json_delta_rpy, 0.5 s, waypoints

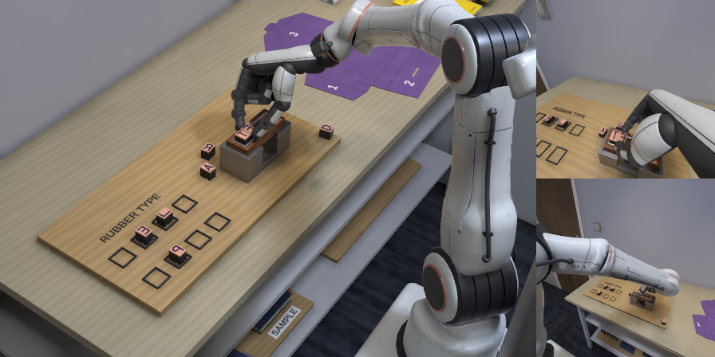R 577 -161 114, 5 49 -87, 100 -4 4, 9, tips 22 45 176, 22 85 178, 9 64 89, -14 60 80, -31 59 73. Base. Camera -112 888 1106, 39 -63 -67, -83 -55 4

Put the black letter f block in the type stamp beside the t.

{"arm": {"position": {"x": 0.1, "y": 0.7, "z": -1.7}, "grip": 0.07, "thumb": {"thumb_x": 0.0, "thumb_y": -1.7, "thumb_z": 0.1}, "index": {"index_x": -0.1, "index_y": 1.5, "index_z": 0.1}, "middle": {"middle_x": -0.1, "middle_y": 0.0, "middle_z": -0.1}, "ring": {"ring_x": -0.3, "ring_y": 0.4, "ring_z": -0.4}, "little": {"little_x": 0.7, "little_y": -0.4, "little_z": 0.2}}, "base": {"forward": -0.3, "left": 0.0, "turn_left": 0.0}}
